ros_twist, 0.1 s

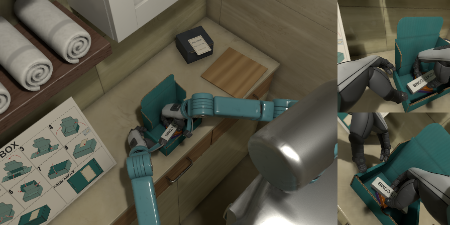R 506 -69 905, 0 0 -100, 98 19 0, 25, tips 15 24 125, 21 64 126, 4 65 125. L 513 28 929, 1 -63 -78, -100 -4 3, 70, tips 18 -4 124, 24 -89 125, 4 -90 125. Base. Camera 30 366 2010, 40 -35 -84, -71 -71 -4

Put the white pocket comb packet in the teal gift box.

right_twist: {linear: {x: 0.001, y: -0.001, z: -0.010}, angular: {x: 0.00, y: 0.00, z: 0.00}}
right_gripper: {position: 0.027}
right_thumb: {thumb_x: -0.009, thumb_y: -0.015, thumb_z: 0.001}
right_index: {index_x: 0.001, index_y: 0.027, index_z: 0.001}
right_middle: {middle_x: 0.000, middle_y: 0.026, middle_z: 0.000}
left_twist: {linear: {x: 0.000, y: 0.000, z: 0.000}, angular: {x: 0.00, y: 0.00, z: 0.00}}
left_gripper: {position: 0.070}
left_thumb: {thumb_x: 0.000, thumb_y: 0.000, thumb_z: 0.000}
left_index: {index_x: 0.000, index_y: 0.000, index_z: 0.000}
left_middle: {middle_x: 0.000, middle_y: 0.000, middle_z: 0.000}
cmd_vel: {linear: {x: 0.000, y: 0.000}, angular: {z: 0.00}}
